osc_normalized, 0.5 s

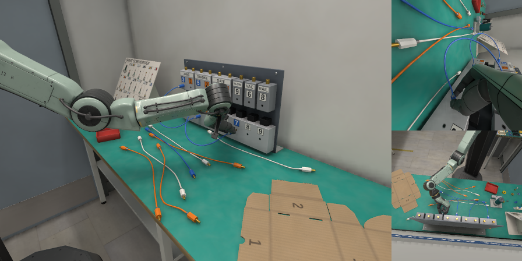R 843 80 819, 71 25 -65, -46 87 -17, 1, tips 19 42 148, 22 70 150, 9 54 76, -13 51 68. Base. Camera 547 -690 1194, 19 89 -41, 97 -23 -5

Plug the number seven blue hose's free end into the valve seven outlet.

[0.043, 0.021, 0.002, 0.000, 0.000, 0.000, 1.00, 0.005, 0.019, -0.005, 0.003, -0.021, -0.008, 0.000, -0.001, -0.006, 0.000, 0.000, 0.000, 0.000, 0.000, 0.000]
